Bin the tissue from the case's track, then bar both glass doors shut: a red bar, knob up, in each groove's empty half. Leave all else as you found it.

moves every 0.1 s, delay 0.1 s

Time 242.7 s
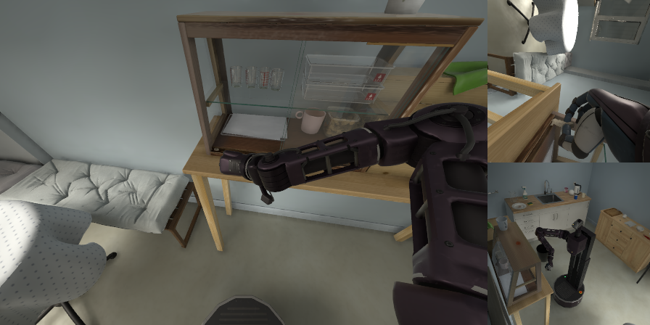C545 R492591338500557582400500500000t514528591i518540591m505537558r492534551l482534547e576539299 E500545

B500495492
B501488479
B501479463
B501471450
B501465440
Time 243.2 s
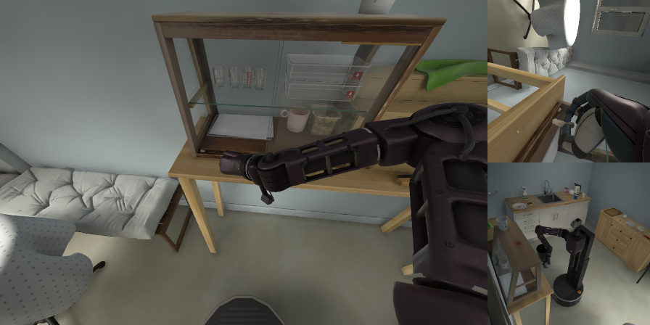C545 R492592338500558582400500500000t514528591i518540591m505537558r492534551l482534547e575539301 E500545

R502499498 B501461433
B500459429
B500459429
B501461433
B501465440
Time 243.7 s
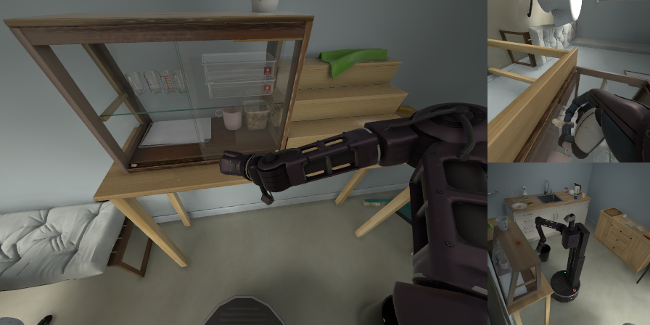C545 R492591338500557582400499500000t514528591i518540591m505537558r492534551l482534547e572539301 E500545

B500471449
B500479463
B501488478
B501495490
R496501500500500499500 B503495489
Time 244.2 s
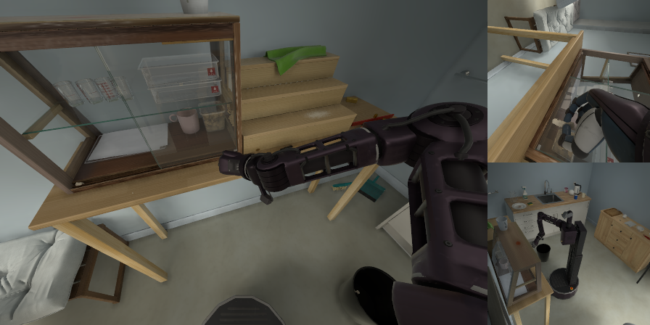C545 R491591338500557582400499500000t514528591i518540591m505537558r492534551l482534547e574539300 E500545

B507489477
B512481462
B516474448
B518469439
R501499500 B519465432
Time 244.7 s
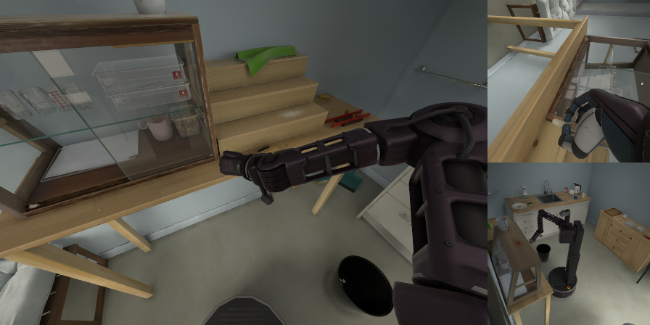C545 R492592338500557582400500500000t514528591i518540591m505537558r492534551l482534547e573539300 E500545

B520464430
B520465429
B518468435
B517470441
B514475451
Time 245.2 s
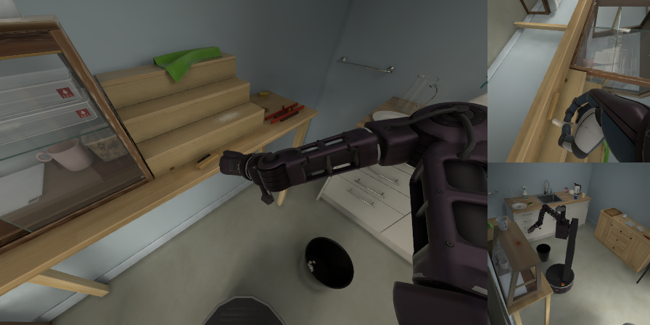C545 R492591338500557582400500500000t514528591i518540591m505537558r492534551l482534547e573539300 E500545

B510483464
B506490479
B504496490
B506497489
B512493476
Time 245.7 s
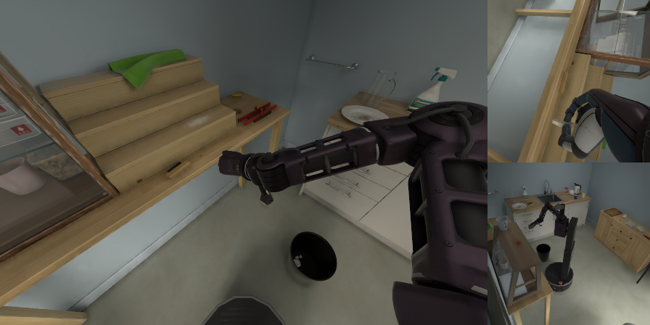C545 R491591338500557582400500500000t514528591i518540591m505537558r492534551l482534547e575539300 E500545

R502501501 B519488460
B526484448
B531480438
B533478431
B534478429
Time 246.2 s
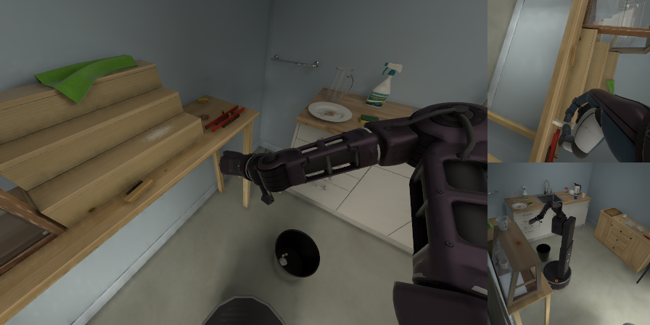C545 R492592338500557582400500500000t514528591i518540591m505537558r492534551l482534547e573539299 E500545

B534478429
B531479434
B527481442
B523485453
B517490466
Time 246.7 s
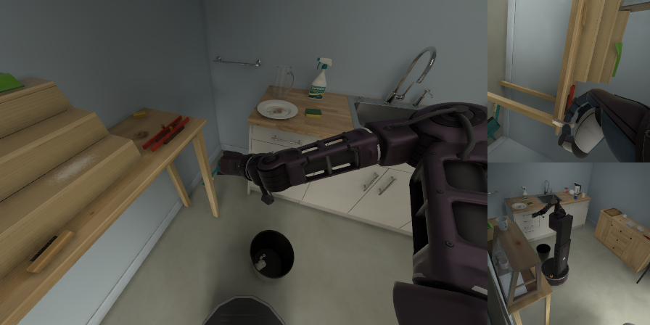C545 R492592338500558582400500500000t514528591i518540591m505537558r492534551l482534547e574539299 E500545

B510494479
hold
hold
hold
hold
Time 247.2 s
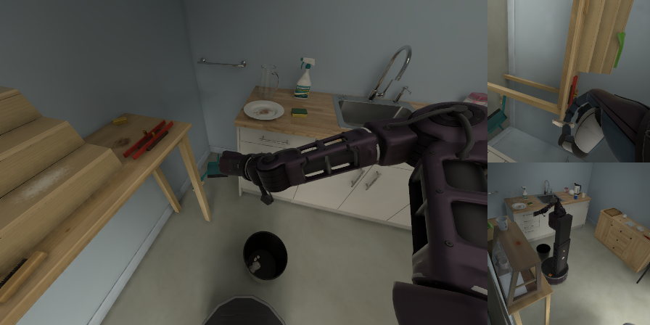C545 R492591338500557582400500500000t514528591i518540591m505537558r492534551l482534547e576539300 E500545

hold
R518509498497501498500
R537518495494501497500
R548523493493502496500
R548523493493502496500
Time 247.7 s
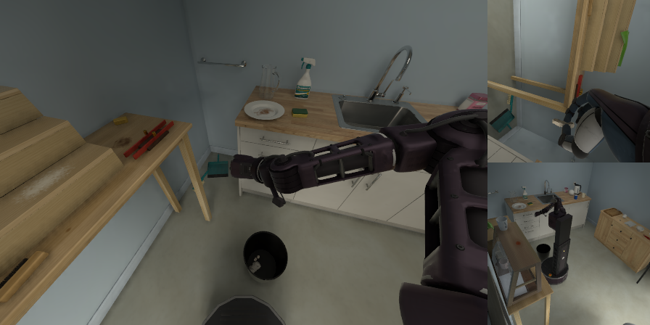C545 R502596337503561579400503501000t514528591i518540591m505537558r492534551l482534547e583540296 E500545

R547524495493502496500e531500474
R545525495492501496500e527503474
R542526496492501496500e526510475
R538529496492502496500e524519477
R532533497493502495500e516524484
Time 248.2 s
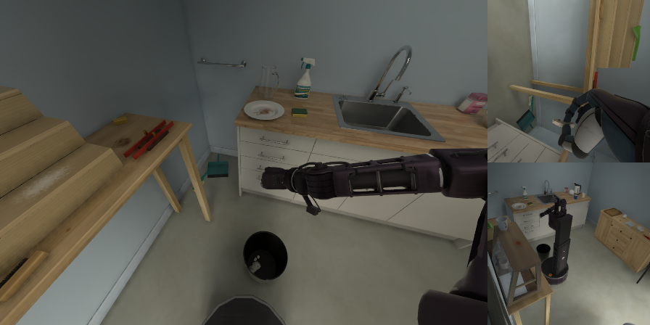C545 R525610334509571570400509503000t514528591i518540591m505537558r492534551l482534547e598543283 E500545

R526538497492502495500e509523491
R517542498491502495500e500517502
R511545499491502495500e492515511
R505549500491502495500
R501552500491503495500
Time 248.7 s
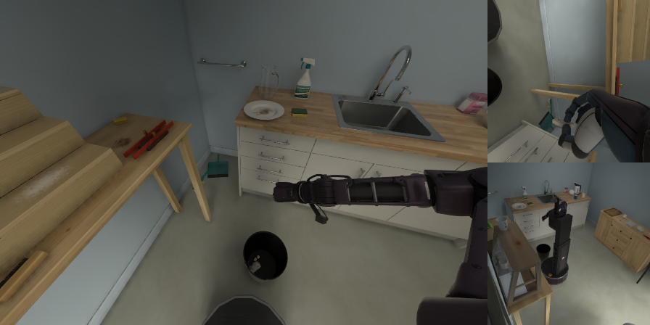C545 R536631333517579559402518504000t514528591i518540591m505537558r492534551l482534547e600553281 E500545

R499553500491503495500
R498553500492502495500
R498554500491502495500
R498554500491502495500
R499554501491502495500e470530516
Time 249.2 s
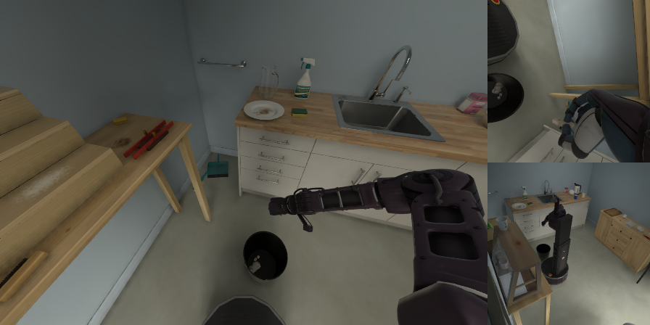C545 R536658333526586545404527504000t514528591i518540591m505537558r492534551l482534547e590566291 E500545

R499554501492502495500e471533511
R498553500491502495500e468535509
R498553500491502495500e463535508
R499552500492502495500e460534505
R499550502493502495500e463541496
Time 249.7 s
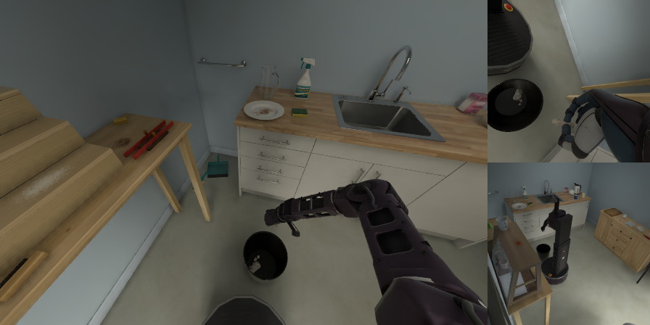C545 R536687333535589529407536502000t514528591i518540591m505537558r492534551l482534547e574582297 E500545

R498544503494502496500
R499540501494502496500
R500535501494501497500
R500525499496501498500
R500511497
